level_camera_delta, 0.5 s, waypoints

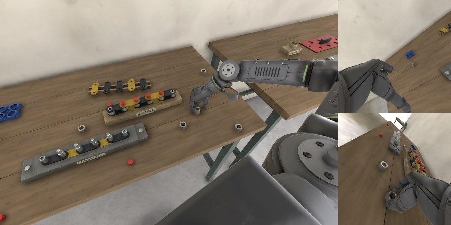R 114 510 424, 0 100 0, -100 0 -5, 13, tips 13 20 105, 13 55 106, 6 36 63, -8 34 56, -18 33 50. L -566 224 62, 0 100 0, 54 0 -84, 81, tips 13 10 103, 18 -89 104, 3 -90 105, -11 -90 102, -24 -88 86. Base. Head -33 51. Camera 527, 0 78 62, 100 0 0

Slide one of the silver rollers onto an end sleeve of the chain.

R490479496500500500487t500509498i501492498m500500495r500500496l501500496 L500500500500500500500 B500500500
